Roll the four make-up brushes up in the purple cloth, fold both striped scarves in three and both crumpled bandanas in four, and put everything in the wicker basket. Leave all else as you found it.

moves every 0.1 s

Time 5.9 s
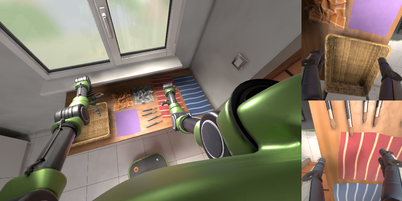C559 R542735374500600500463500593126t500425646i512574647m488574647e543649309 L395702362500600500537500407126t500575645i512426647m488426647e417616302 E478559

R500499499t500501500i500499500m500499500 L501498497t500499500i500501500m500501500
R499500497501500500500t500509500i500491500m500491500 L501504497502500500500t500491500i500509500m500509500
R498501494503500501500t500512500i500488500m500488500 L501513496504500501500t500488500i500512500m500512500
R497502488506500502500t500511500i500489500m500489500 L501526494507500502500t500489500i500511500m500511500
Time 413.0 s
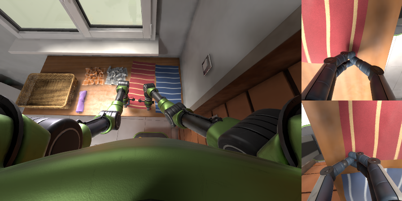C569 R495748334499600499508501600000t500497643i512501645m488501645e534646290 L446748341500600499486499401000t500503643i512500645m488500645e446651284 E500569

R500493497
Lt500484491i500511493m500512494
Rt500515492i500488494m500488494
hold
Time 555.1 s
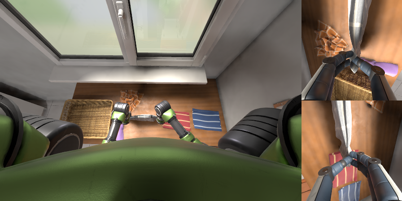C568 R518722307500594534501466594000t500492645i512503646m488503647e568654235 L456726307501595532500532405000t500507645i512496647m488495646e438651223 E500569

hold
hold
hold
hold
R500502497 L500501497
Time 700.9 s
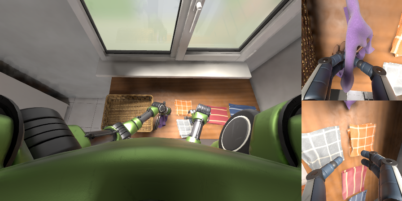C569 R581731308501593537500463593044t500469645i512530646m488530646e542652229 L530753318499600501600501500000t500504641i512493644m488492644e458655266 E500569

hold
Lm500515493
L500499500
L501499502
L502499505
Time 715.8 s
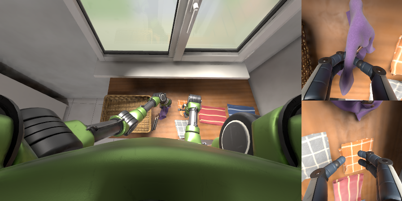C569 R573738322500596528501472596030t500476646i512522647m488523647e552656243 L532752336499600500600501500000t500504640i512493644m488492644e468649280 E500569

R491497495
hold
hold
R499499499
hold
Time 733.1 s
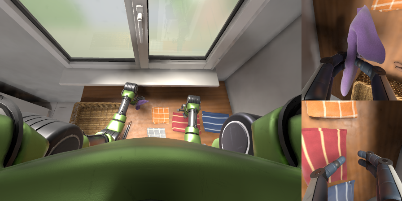C569 R571737321500596529501471596030t500476646i512522647m488523647e552656241 L467729344500594534500534406000t500505642i512495645m488494645e446656259 E500569

hold
hold
hold
hold
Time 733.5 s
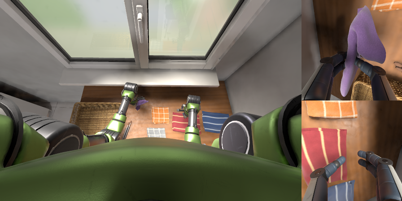C569 R571737321500596529501471596030t500476646i512522647m488523647e552656241 L467729344500594534500534406000t500505642i512495645m488494645e446656259 E500569

hold
hold
hold
hold
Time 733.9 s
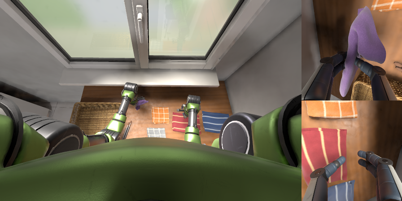C569 R571737321500596529501471596030t500476646i512522647m488523647e552656241 L467729344500594534500534406000t500505642i512495645m488494645e446656259 E500569

hold
hold
hold
hold
L500502498501501500500
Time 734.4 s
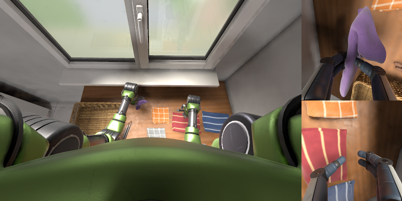C569 R571737321500596529501471596030t500476646i512522647m488523647e552656241 L467729344500594534500534406000t500505642i512495645m488494645e446656259 E500569

L500505497
L499509495
L499512494501500500500
L499514492
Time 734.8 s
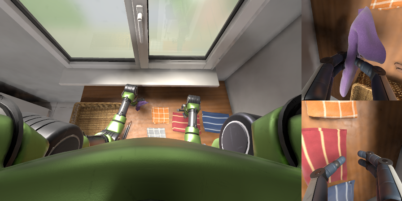C569 R571737321500596529501471596030t500476646i512522647m488523647e552656241 L467732343500594535499535406000t500505642i512495645m488494645e446656258 E500569

L500514490502500500500
L500514489
L500513487502500500500
L500513486
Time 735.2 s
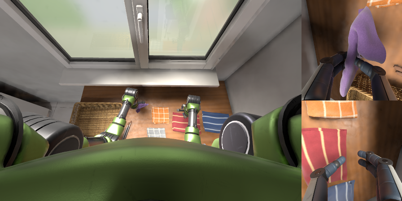C569 R571737321500596529501471596030t500476646i512522647m488523647e552656241 L467737340500593536499536407000t500505642i512495645m488494645e445656255 E500569

L500512485502500500500
L500512485
L499511484502500500500
L500511484
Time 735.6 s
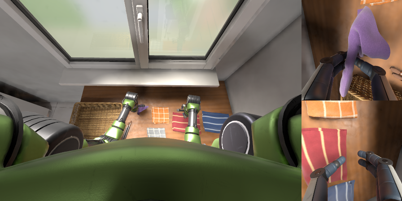C569 R571737321500596529501471596030t500476646i512522647m488523647e552656241 L467741334500592538499538408000t500505642i512495645m488494645e444656251 E500569

L500511483502500499500
L500511484
L500510484502500500500
L499510483
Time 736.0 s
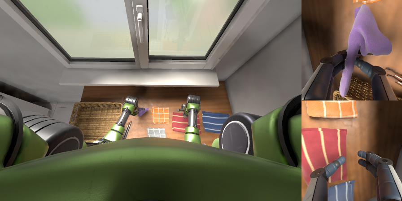C569 R571737322500596529501471596030t500476646i512522647m488523647e552656241 L467745329500592540500540408000t500505642i512495645m488494645e443656247 E500569

L500510483502500500500
L499510483
L500510483
L500509484501500500500
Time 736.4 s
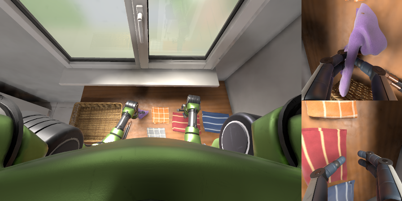C569 R571737322500596529501471596030t500476646i512522647m488523647e552656241 L467749324500591541500541409000t500505642i512495645m488494645e441656243 E500569

L500509483502500500500m500517492
L500509483
L500509483
L500508483
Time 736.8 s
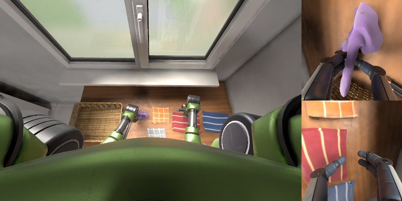C569 R571737322500596529501471596030t500476646i512522647m488523647e552656241 L467752318500590543500543410000t500505642i512495645m488494645e439655239 E500569

L499507484501500500500
L499505487
L500504490
L500502494
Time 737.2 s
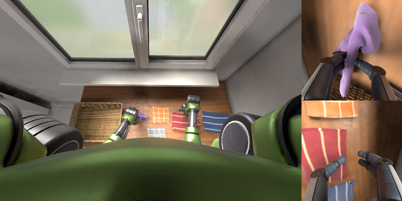C569 R571737322500596529501471596030t500476646i512522647m488523647e552656241 L467754315500590544500544410000t500505642i512495645m488494645e437655237 E500569

hold
hold
L500500499
hold
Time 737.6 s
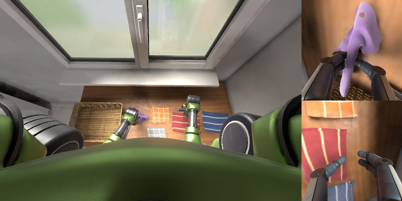C569 R571737322500596529501471596030t500476646i512522647m488523647e552656241 L467754314500590544500544410000t500505642i512495645m488494645e437655236 E500569

hold
hold
hold
L501499499
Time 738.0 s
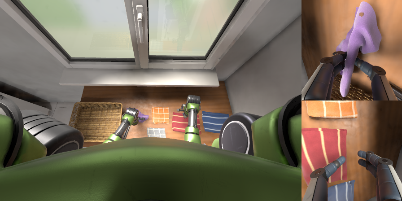C569 R571737322500596529501471596030t500476646i512522647m488523647e552656241 L467754314500590544500544410000t500505642i512495645m488494645e437655236 E500569

hold
hold
hold
hold
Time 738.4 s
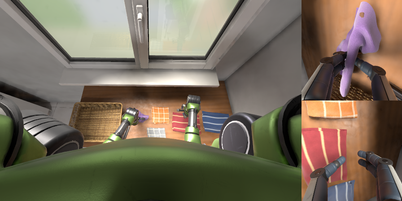C569 R571737322500596529501471596030t500476646i512522647m488523647e552656241 L467754314500590544500544410000t500505642i512495645m488494645e437655236 E500569

hold
hold
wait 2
R500502499 L500499500
R500507499e500507500 Le498506496
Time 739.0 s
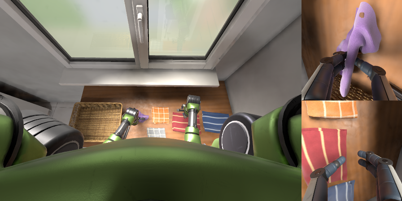C569 R571737322500596529501471596030t500476646i512522647m488523647e552656241 L467754314500590544500544410000t500505642i512495645m488494645e437655236 E500569

R500512499e500513500 Le497512493
R500516499e500519500 Le496517491
R500518499e500520500 Le496518491
R500518499e500519500 Le497517492
